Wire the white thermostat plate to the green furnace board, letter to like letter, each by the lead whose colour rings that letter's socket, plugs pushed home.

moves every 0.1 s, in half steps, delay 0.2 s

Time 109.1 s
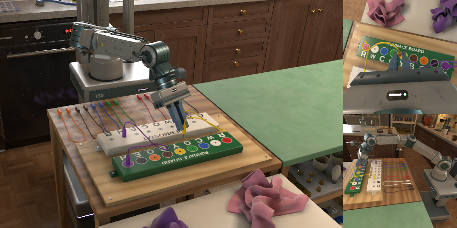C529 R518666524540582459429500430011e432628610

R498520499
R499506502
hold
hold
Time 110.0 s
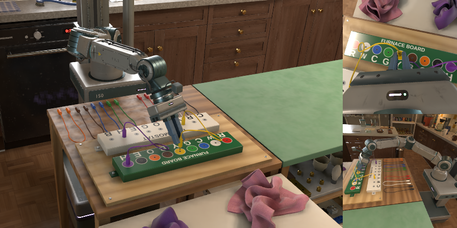C529 R516674522540582459429500430011e430632608

R500510500
R500510500
R500512500
R500516500502500501500
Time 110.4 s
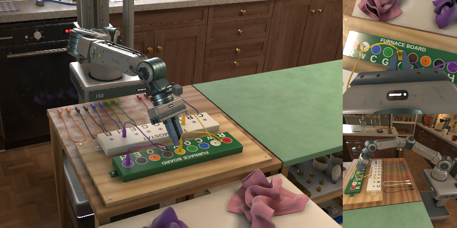C529 R516676522540582458429500430011e430633608

R500520500
R500522500
R500522500
R500526500
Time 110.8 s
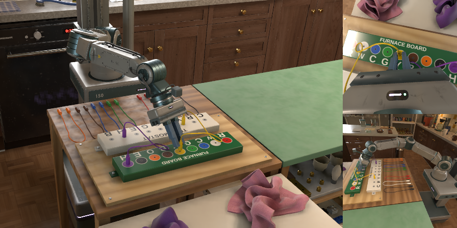C529 R516677522541581458428500430011e429633608

R500530500
R500534500
R501502498500500500500
R501498498504500501500
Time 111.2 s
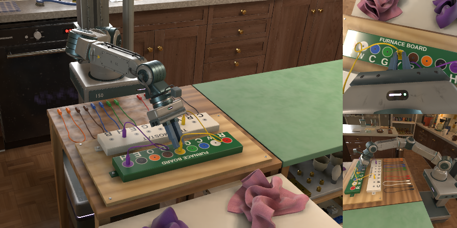C529 R516678523541580457428500430011e429633608

hold
hold
R502496501498500499500
hold
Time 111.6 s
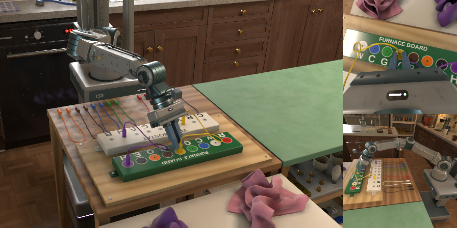C529 R516679522540582459428500430011e430634608

R500500500500500500500
hold
hold
hold
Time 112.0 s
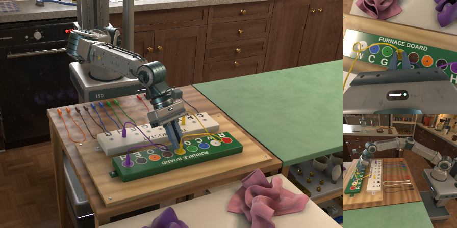C529 R516679522540582459428500430011e430634608

R500500500500500500511
hold
hold
hold
hold
